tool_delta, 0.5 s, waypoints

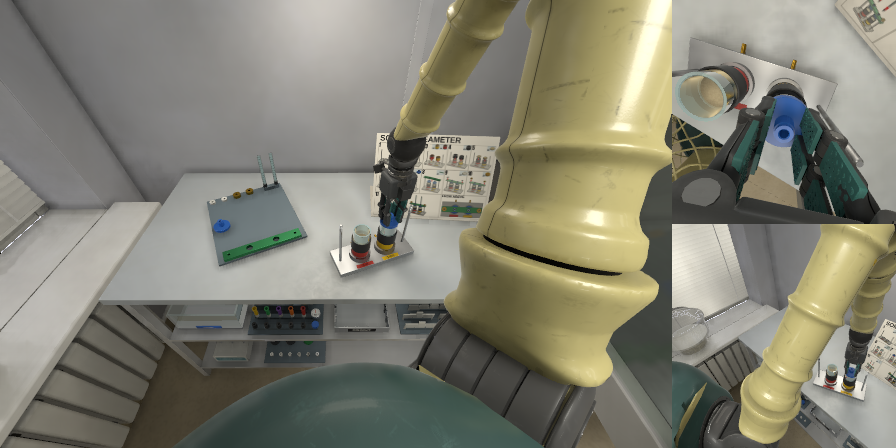R 160 538 568, -1 100 0, 93 1 36, 28. Head -39 45. Camera 705, 0 71 70, 100 0 0

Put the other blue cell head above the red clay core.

R512480457500500499500 E501500
